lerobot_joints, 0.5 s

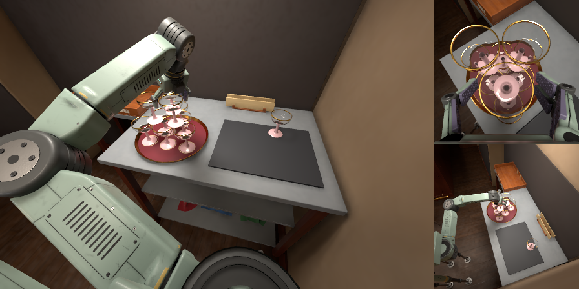R joints -85 107 70 96 100 97 -69, 692 376 213, 27 43 -86, 85 -52 0, 102. Torso joints 573. Camera 234 27 507, 68 24 -69, 33 -94 0
{"j1.pos": -84.9, "j2.pos": 107.2, "j3.pos": 70.5, "j4.pos": 95.7, "j5.pos": 100.0, "j6.pos": 96.9, "j7.pos": -69.1, "grip.pos": 85, "t1.pos": 573.5}

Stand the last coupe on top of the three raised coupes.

{"j1.pos": -78.6, "j2.pos": 112.2, "j3.pos": 66.9, "j4.pos": 91.3, "j5.pos": 95.3, "j6.pos": 99.6, "j7.pos": -65.5, "grip.pos": 85, "t1.pos": 573.4}
